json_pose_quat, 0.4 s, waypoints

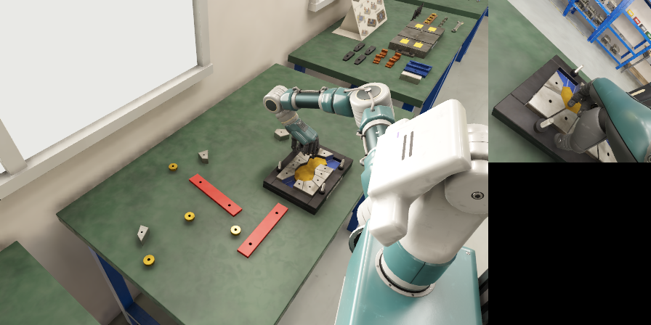R 304 -605 896, -7 2 -100, -99 12 7, 34, tips 15 12 125, 15 79 126, 7 44 74, -10 40 66, -21 39 59. Base. Camera 177 309 1696, 26 -67 -69, -92 -38 2
{"arm": {"position": [0.304, -0.605, 0.896], "rotation": [0.021, 0.663, -0.748, -0.029], "gripper": 0.034, "thumb": [0.015, 0.012, 0.125], "index": [0.015, 0.079, 0.126], "middle": [0.007, 0.044, 0.074], "ring": [-0.010, 0.040, 0.066], "little": [-0.021, 0.039, 0.059]}, "base": [0.000, 0.000, 0.000]}

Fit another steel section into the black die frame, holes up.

{"arm": {"position": [0.323, -0.624, 0.913], "rotation": [0.019, 0.728, -0.685, -0.024], "gripper": 0.041, "thumb": [0.015, 0.009, 0.125], "index": [0.015, 0.084, 0.126], "ring": [-0.010, 0.040, 0.065], "little": [-0.021, 0.039, 0.060]}}
